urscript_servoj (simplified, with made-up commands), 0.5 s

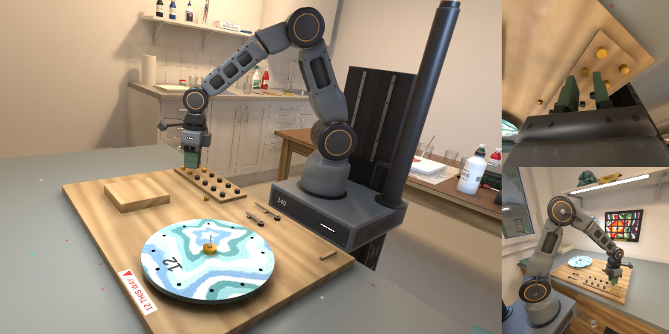R joints 38 20 115 0 44 7, 379 -249 69, 0 0 -100, -71 -71 0, 26. Torso joints 486. Base. Camera 858 517 393, -64 -69 -33, -75 65 12
servoj([0.6639, 0.3511, 2.0114, 0.0048, 0.7757, 0.1166])
rq_move(184)
set_torso([0.486])
set_base([0.000, 0.000, 0.0000])

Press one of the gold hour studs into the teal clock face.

servoj([0.6624, 0.3701, 2.0095, -0.0004, 0.7576, 0.1213])
set_base([0.000, 0.000, -0.0001])
